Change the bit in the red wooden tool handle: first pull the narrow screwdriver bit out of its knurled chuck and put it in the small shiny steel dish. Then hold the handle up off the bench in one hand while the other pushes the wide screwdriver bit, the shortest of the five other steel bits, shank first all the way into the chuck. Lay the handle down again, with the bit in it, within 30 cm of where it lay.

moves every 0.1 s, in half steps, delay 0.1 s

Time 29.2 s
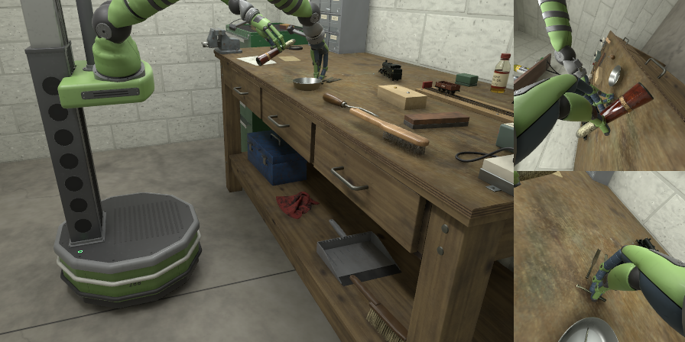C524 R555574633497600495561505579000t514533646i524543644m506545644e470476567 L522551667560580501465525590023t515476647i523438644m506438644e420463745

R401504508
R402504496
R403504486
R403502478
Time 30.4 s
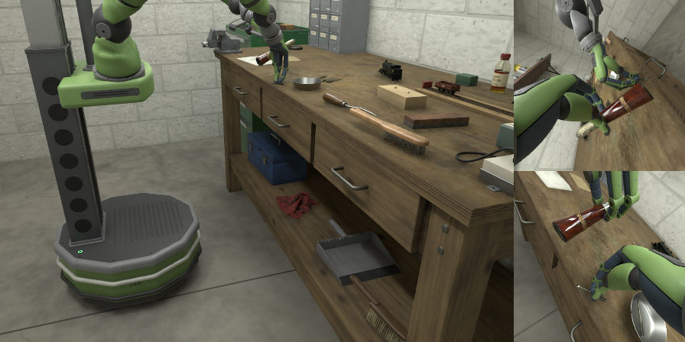C524 R520574630497600496560505580000t514533646i524543644m507545644e454455562 L522551667560580501465525590023t515476647i523438644m506438644e420464745

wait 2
R486504495
R477504490
R469502488
R473502490t501504500i499498499m500499499
R481500492t500501500i500499500m500499500
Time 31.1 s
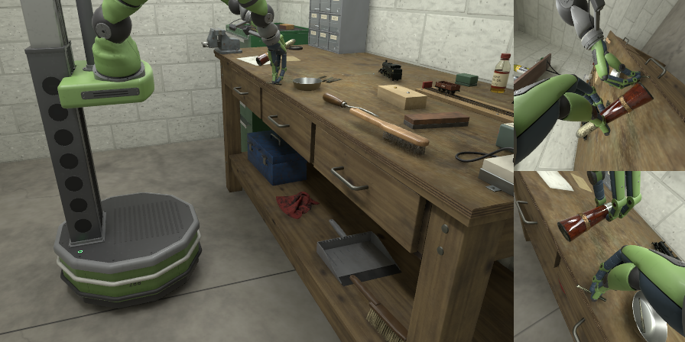C524 R517574629497600496560505580000t514533646i524543644m507545644e452454562 L522551667560580501465525590023t515476647i523438644m506438644e420464745

R490496495t500499500i500501500m500501500
R494496498t500498500i500501500
Rt500497500i500502500m500502500
Rt500497500i500503500m500503500
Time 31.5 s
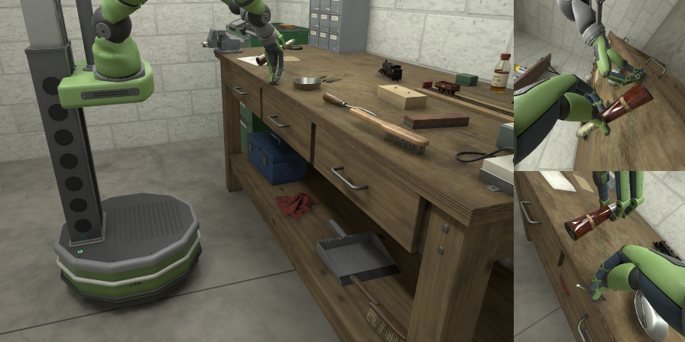C524 R515574628497600496560505580000t514532646i524545644m507546644e451453561 L522551667560580501465525590023t515476647i523438644m506438644e420464745

Rt500494501i500507500m500507500
Rt500496501i500508500
Rt501499500
hold
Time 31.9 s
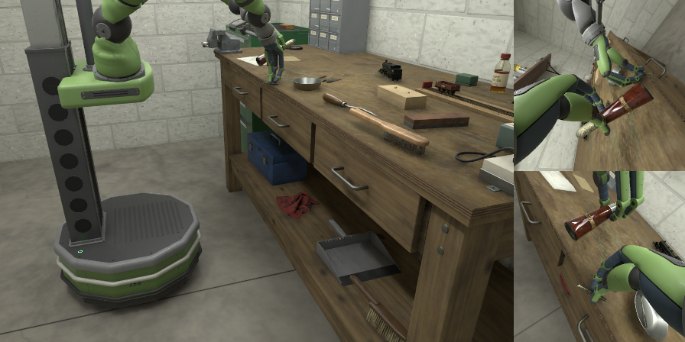C524 R515574628497600496560505580009t514528647i524551644m507552644e451453561 L522551667560580501465525590023t515476647i523438644m506438644e420463745

R498496500
R498494500
R498488500
R498484502
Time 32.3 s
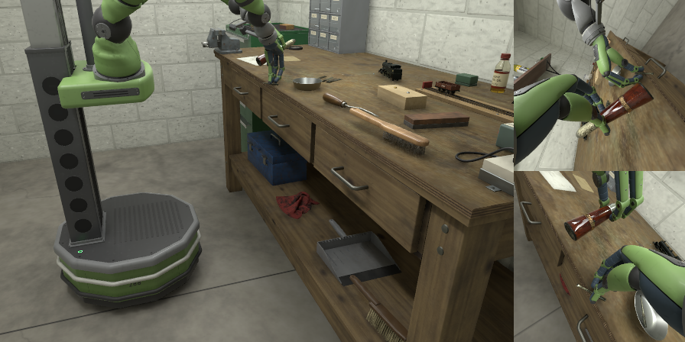C524 R515573628497600496560505580009t515529646i524554644m507553644e451453561 L522551667560580501465525590023t515476647i523438644m506438644e420463745

R498478500506500496500
R494474498517500487500
R492474493530500478500
R489476491536500473500
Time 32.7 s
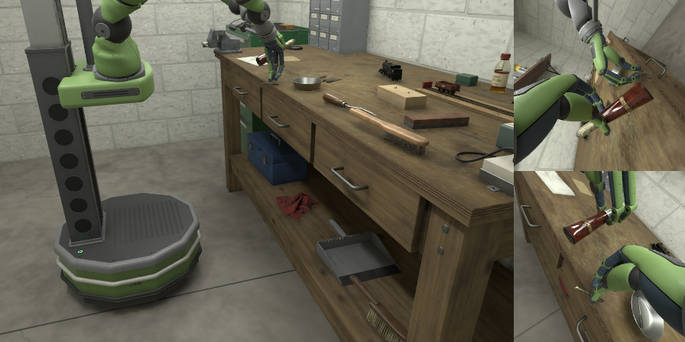C524 R515570629499600499560501580009t515529646i524554644m507554644e449452558 L522551667560580501465525590023t515476647i523438644m506438644e420463745

R487486489538500471500
R483498489538500471500
R479508490538500471500
R477512490538502471500
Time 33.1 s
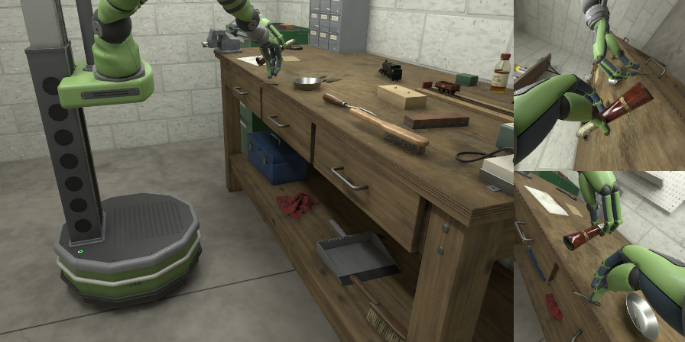C524 R514568628515597520558475578009t515529646i524554644m507554644e444461539 L522551667560580501465525590023t515476647i523438644m506438644e420463745

R477514490538502471500e477632388
R477516490538502471500
R475518492538500473500
R475520492538500473500
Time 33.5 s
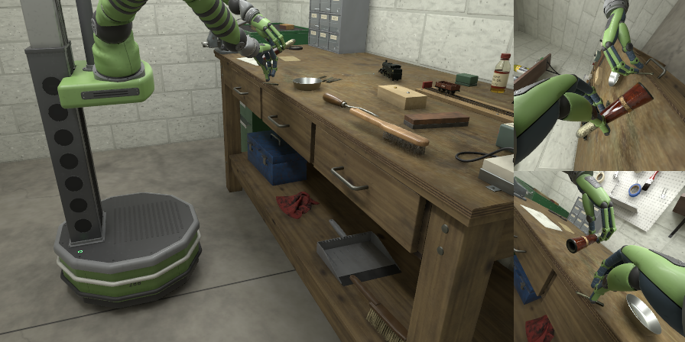C524 R512570627531587540552450569009t515529646i524554644m507554644e440481520 L522551667560580501465525590023t515476647i523438644m506438644e420464745

R477518492536500473500
R479516492532502474500
R482512495528502478500
R486510497521500484500
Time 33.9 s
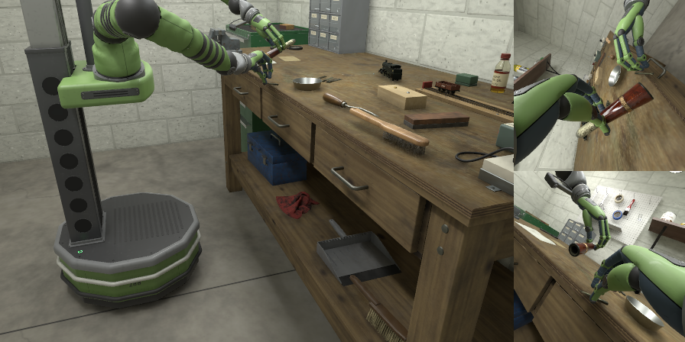C524 R508572626543571556543429556009t515529646i524554644m507554644e430513505 L522551667560580501465525590023t515476647i523438644m506438644e420464745

R490508499515500489500
R494504500
hold
hold
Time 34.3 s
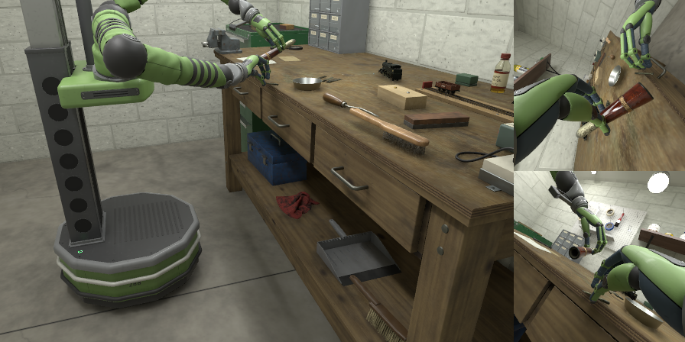C524 R507573626549561563537421548009t515529646i524554644m507554644e422533502 L522551667560580501465525590023t515476647i523438644m506438644e420464745

hold
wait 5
R498498504
hold
hold
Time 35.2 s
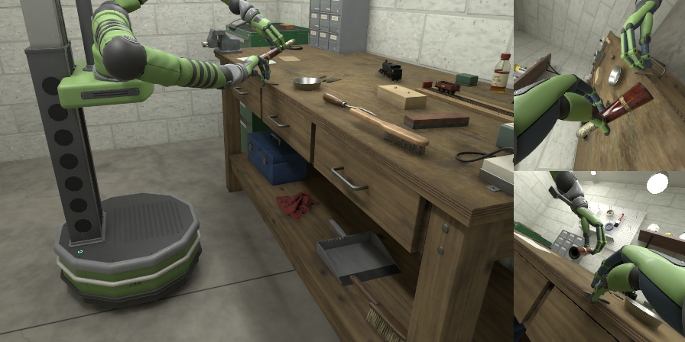C524 R507573626549561563537421548009t515529646i524554644m507554644e422534502 L522551667560580501465525590023t515476647i523438644m506438644e420464745

hold
R503504510
R511512519
R514516523
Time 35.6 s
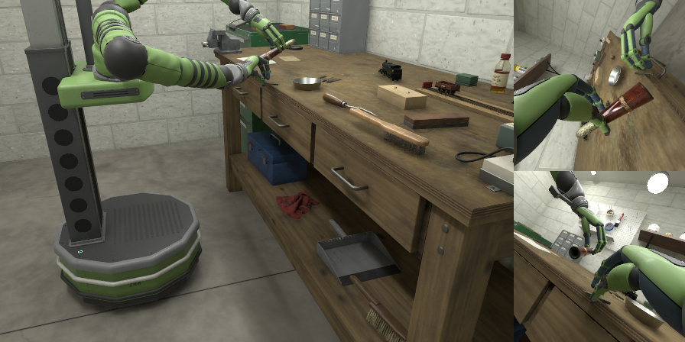C524 R508574627549561563537421548009t515529646i524554644m507554644e422533502 L522551667560580501465525590023t515476647i523438644m506438644e420464745

R515514519
R507510513
hold
hold
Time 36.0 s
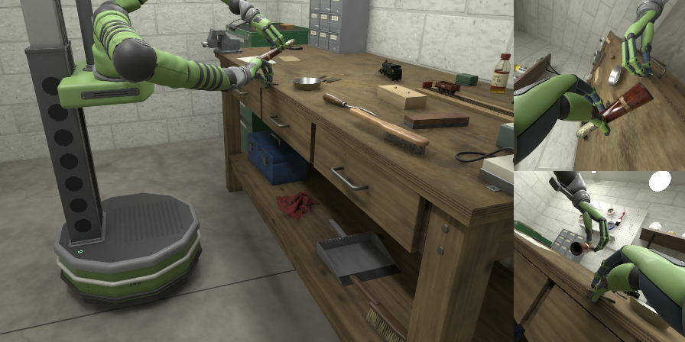C524 R510576630549561563537421548009t515529646i524554644m507554644e427535504 L522551667560580501465525590023t515476647i523438644m506438644e420464745

Rt500503500i499496500m500497500
Rt500505500i499494500m500494500
hold
Rt500504499i500494499m499494499
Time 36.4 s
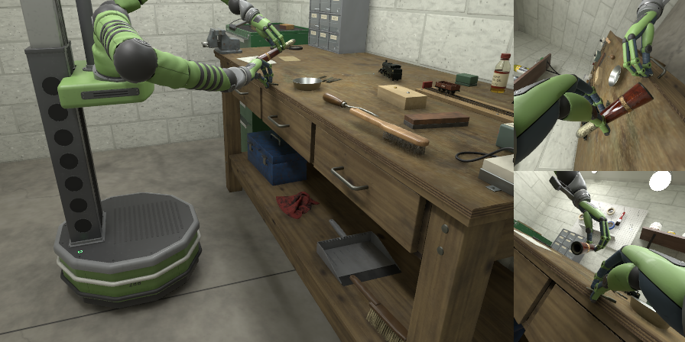C524 R510577630549561563537421548003t515532646i523550644m507550644e427535505 L522551667560580501465525590023t515476647i523438644m506438644e420464745

Rt500502500i500498499m499499499
Rt500505500i499498498m499498498
hold
Rt501506500i499497499m500497499
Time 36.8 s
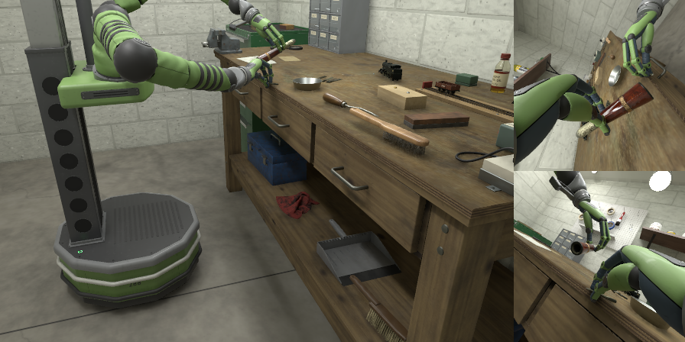C524 R510576630549561563537421548002t515532646i523549644m506550644e427535505 L522551667560580501465525590023t515476647i523438644m506438644e420464745

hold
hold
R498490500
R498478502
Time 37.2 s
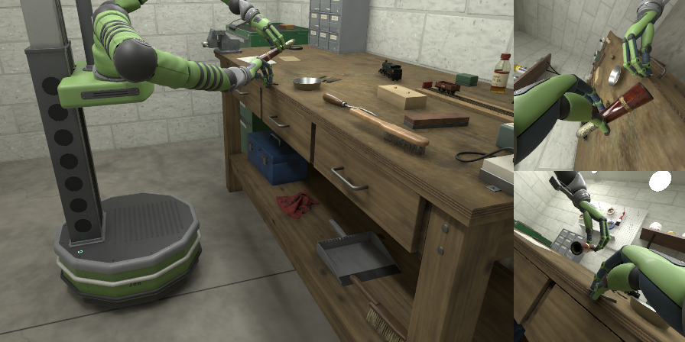C524 R510576630549561563537421548001t515533646i523549644m506549644e427535505 L522551667560580501465525590023t515476647i523438644m506438644e420464745

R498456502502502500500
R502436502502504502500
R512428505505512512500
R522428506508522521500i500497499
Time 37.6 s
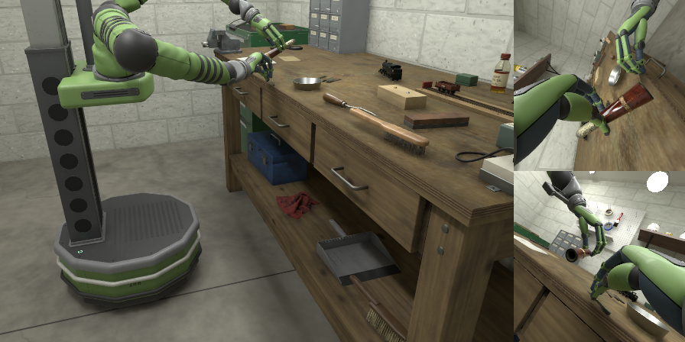C524 R510569630549561563539420547000t515535646i523547644m506547643e428529504 L522551667560580501465525590023t515476647i523438644m506438644e420464745

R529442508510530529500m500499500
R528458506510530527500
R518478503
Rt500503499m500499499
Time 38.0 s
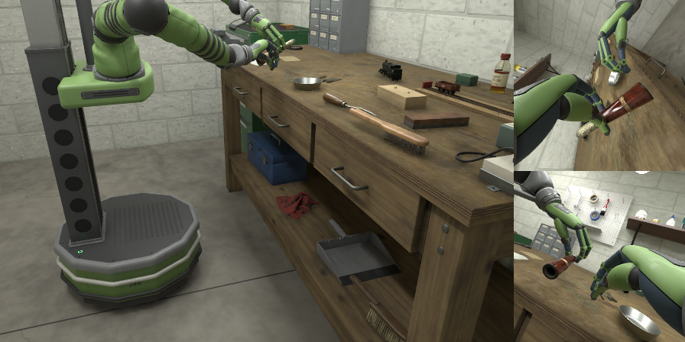C524 R515560631549565559557425535000t515535646i523547644m506547644e436508509 L522551667560580501465525590023t515476647i523438644m506438644e420464745

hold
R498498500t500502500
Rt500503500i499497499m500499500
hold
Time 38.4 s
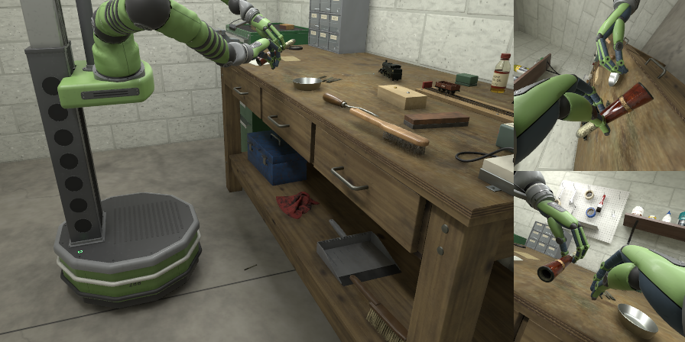C524 R516560631549565558559426533000t515535646i523547644m506546643e437505510 L522551667560580501465525590023t515476647i523438644m506438644e420464745

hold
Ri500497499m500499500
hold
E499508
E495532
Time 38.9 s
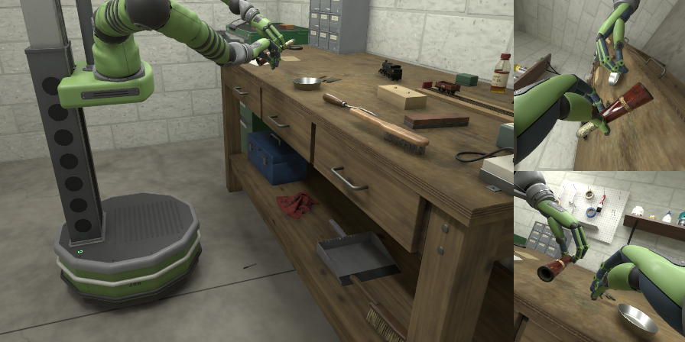C524 R516560631549565558558426533000t515535646i523546644m506546643e437505510 L522551667560580501465525590023t515476647i523438644m506438644e420464745

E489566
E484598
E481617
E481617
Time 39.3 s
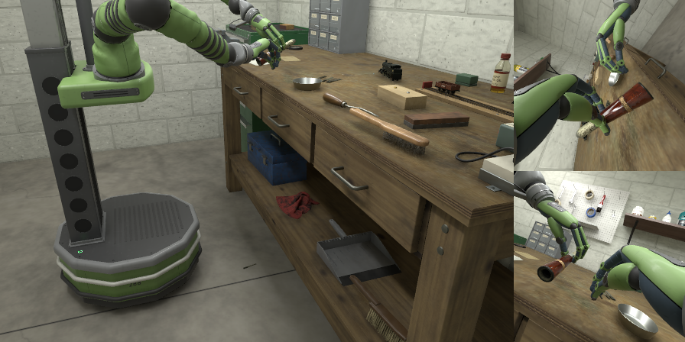C524 R516560631549565558558426533000t515535646i523546644m506546644e437505510 L522551667560580501465525590023t515476647i523438644m506438644e420464745

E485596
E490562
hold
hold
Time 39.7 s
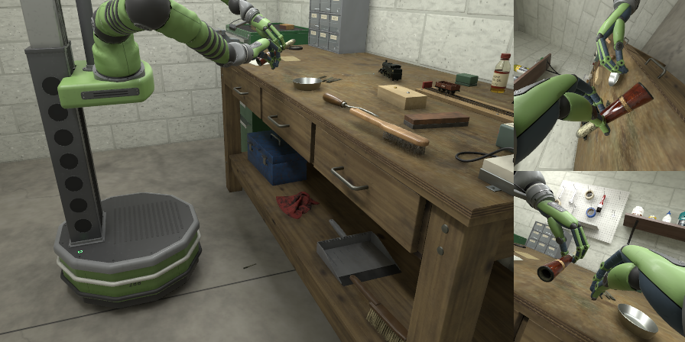C524 R516560631549565558558426533000t515535646i523546644m506546644e437505510 L522551667560580501465525590023t515476647i523438644m506438644e420464745

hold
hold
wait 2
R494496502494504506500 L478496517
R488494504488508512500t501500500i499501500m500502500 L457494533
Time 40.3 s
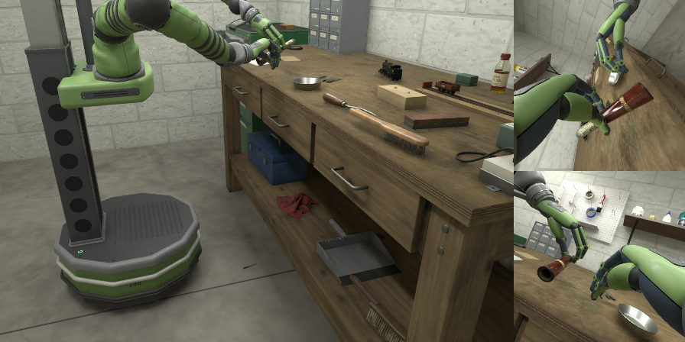C524 R516560631549565558558426533000t515535646i523546644m506546644e437505510 L522551667560580501465525590023t515476647i523438644m506438644e420464745

R482490507481512521500t500495500i500505500m500506500 L428490558
R478490507477516527500t500493500i500508500m500508500 L410488573
R480490505473518531500i500507500m500507500 L400488583m499512494
R478490505471520531500t500495500 L394490585
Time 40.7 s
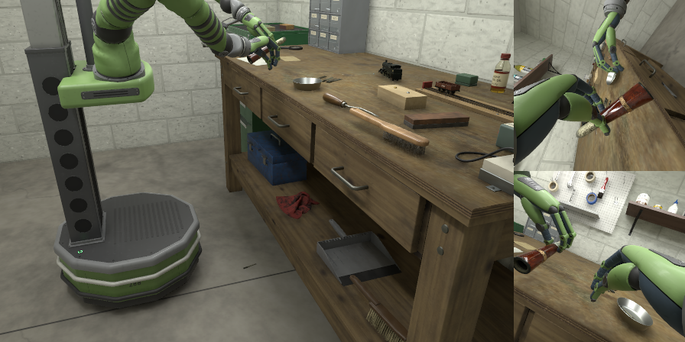C524 R513560631544576548569437536005t515531646i523552644m506552643e440488517 L511550676560580501465525590023t515476647i523438644m506438644e413461754

R480490505469520531500 L395490587
R478492505469522531500 L395492587
R476496505471524533500 L395494589
R474506505477526533500 L397496589
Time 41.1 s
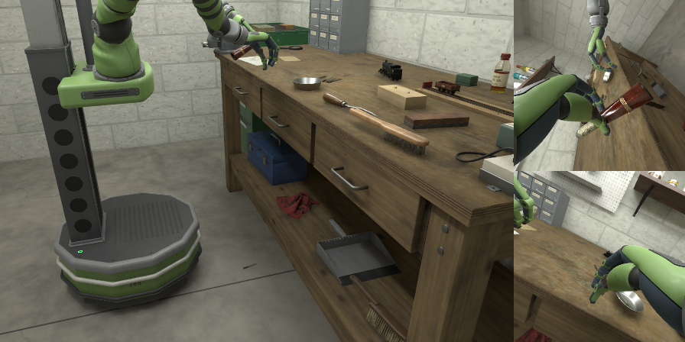C524 R510560630533590529583457536010t515529646i523554644m506555643e441462535 L494548691561580501465525590023t515477647i523438644m506438644e396458768

R470518505483530531500 L397498591
R466530505487534528500 L399500589
R464542505493538526500e535500549 L401504589
R462550505497540526500e547518537 L400504587
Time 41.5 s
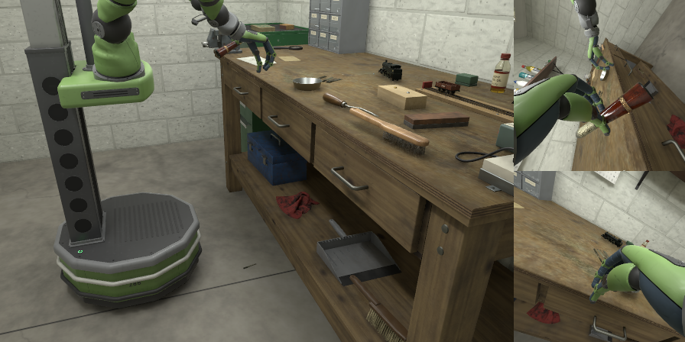C524 R504564631521597515594476523010t515529646i523555644m506555643e441450550 L477548706560580501465525590023t515477647i523438644m506438644e376459780

R462556505499540524500e555532526 L402506587
R460556505499540522500e557536528 L406504585
R460562505499540520500e563546528 L412504581
R460568505501542520500 L420504574
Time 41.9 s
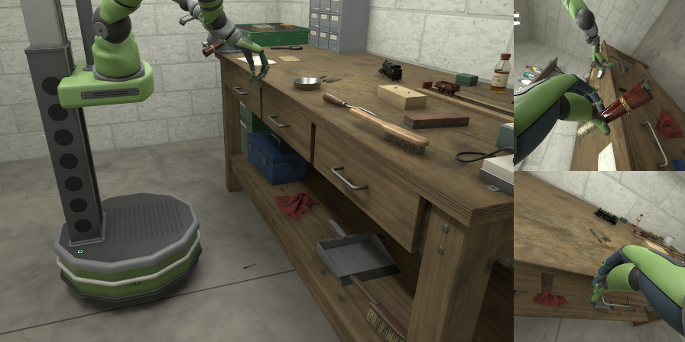C524 R498573632510599511599490501010t515529646i523555644m506555643e449454556 L461550721560580501465525590023t515477647i523438644m506438644e352465789

R460580507504544516500 L432502562
R462592509506544512500 L445502550
R464604513506546508500e591614537 L465500531e446514498
R466612513508546504500e591630543 L482500515
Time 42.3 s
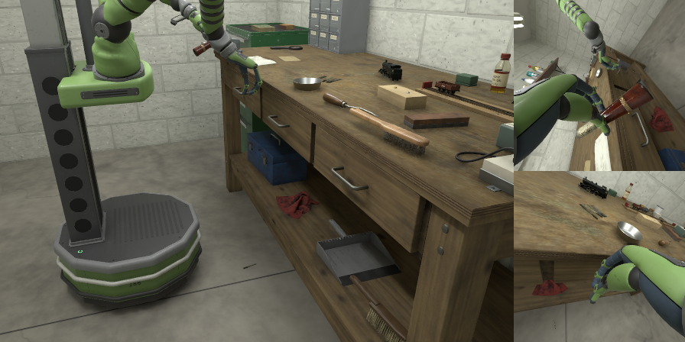C524 R491587633504599512597500475010t515529646i523555644m506555643e461465561 L450550731560580501465525590023t515477647i523438644m506438644e332473792

R466618515508546502500e585642548
R464620515510546500500e574646554
R464624517508546500500e564650554
R466626517508544500500e551650551
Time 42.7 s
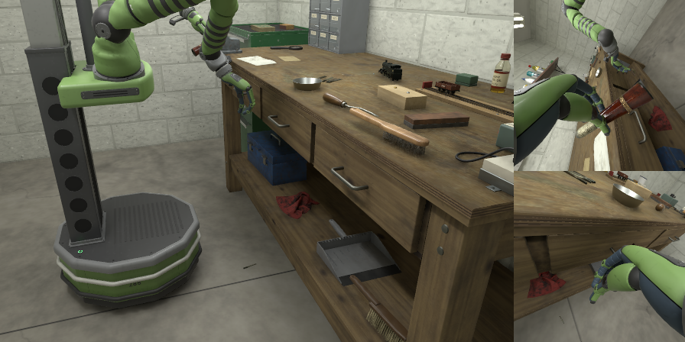C524 R486607636506599516587503450010t515529646i523555644m506555643e476487568 L449550732560580501465525590023t515477647i523438644m506438644e329473791

R470630515508542498500e539650549
R472632513506536498500e527646547
R478632513504532498500e515644542 L498498498
R482632513504526498500e505636538
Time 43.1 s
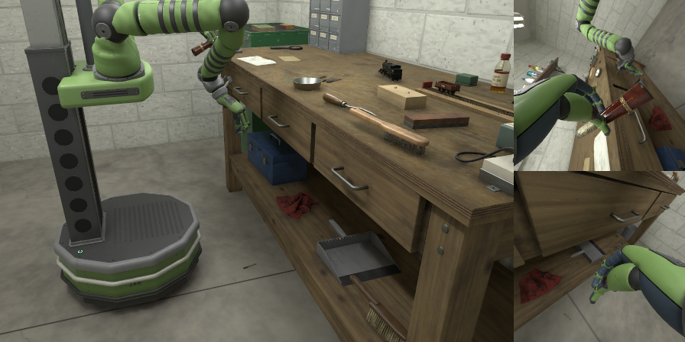C524 R481629639511598518573505431010t515529646i523555644m506555643e483512577 L449550732560580501465525590023t515477647i523438644m506438644e329473791

R486634510502522498500e497630538 Lt501476499m500511495
R488634508502520498500e489624536
R488634508502518498500e483618537
R488632508502518498500e477616535
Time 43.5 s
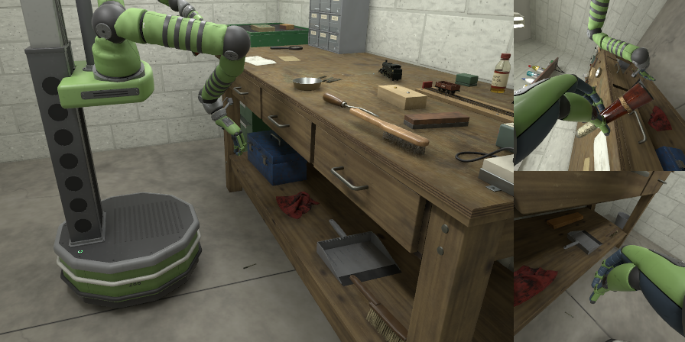C524 R479652641514597518563505422010t515529646i523555644m506555643e483535583 L448550732560580501465525590023t515477647i523438644m506438644e329473791

R488622508502518498500e473606533
R490610508502516498500e471596531
R492590506502512498500
R494572504502510498500
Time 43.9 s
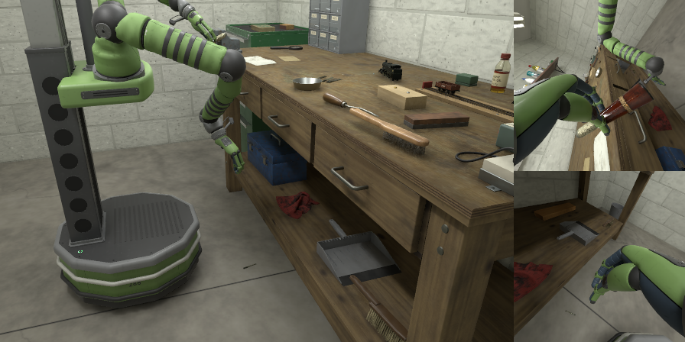C524 R478672643516597517555505416010t515529646i523555644m506555643e479553589 L449550732560580501465525590023t515476647i523438644m506438644e329473791

R496544502
R498522502
hold
hold
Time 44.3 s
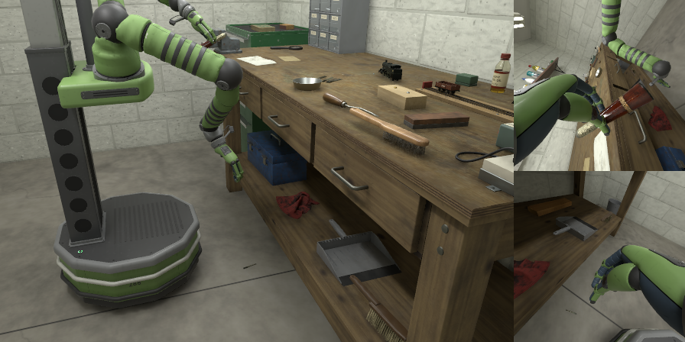C524 R477680643518597517552505415010t515529646i523555644m506555643e476561592 L449550732560580501465525590023t515476647i523438644m506438644e329473791

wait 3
R500498496
R502498496
L500498496
hold
hold
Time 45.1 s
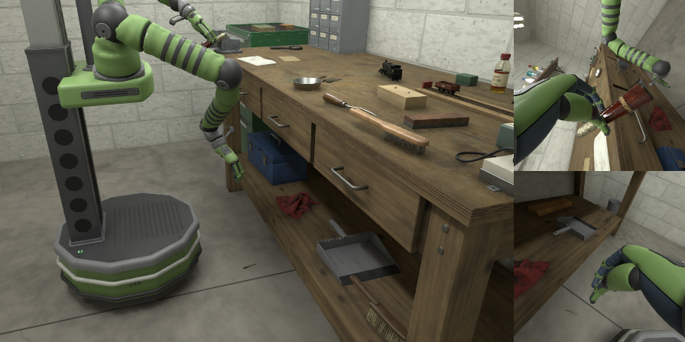C524 R477680643518597517552505415010t515529646i523555644m506555643e476561592 L449550732560580501465525590023t515476647i523438644m506438644e329473791

hold
hold
R498502498 L498500498
R498508498e498510498 L498504498e500508500
R498516498e498518498 L498512498e500518500
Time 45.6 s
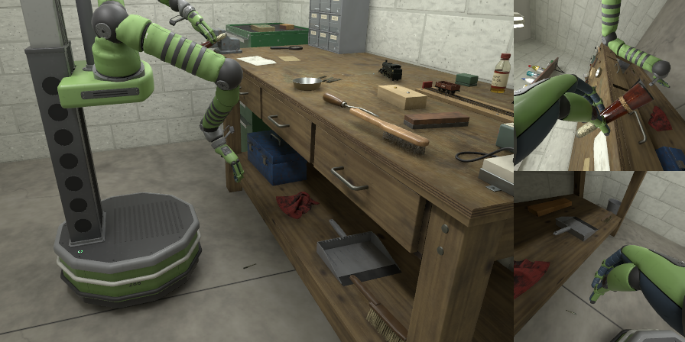C524 R477680643518597517552505415010t515529646i523555644m506555643e476561592 L449551732560580501465525590023t515476647i523438644m506438644e329473791

R500524500e500528498 L498522498e498526500
R500530500e500534500 L498530498e500534500
R500538500e500540500 L498538498e500540500
R500546498e500546502 L498544498e500548500
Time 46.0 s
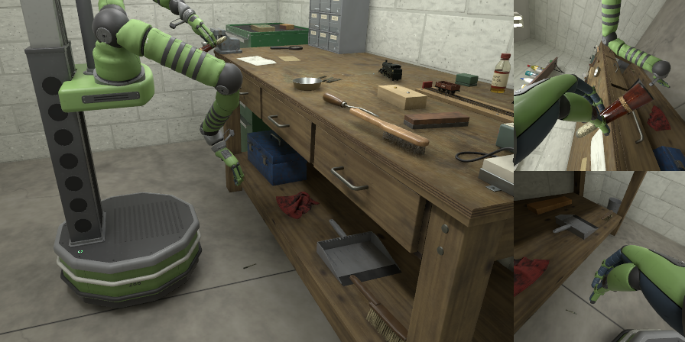C524 R477685643518597517552505415010t515529646i523555644m506555643e476565591 L449555732560580501465525590023t515476647i523438644m506438644e329477792

R498554498e498554502 L498552498e502554502
R498562500e496560504 L498560498e504558504
R498560500e496558502 L498560498e504556504
R500554500e498554502 L498554498e504554502
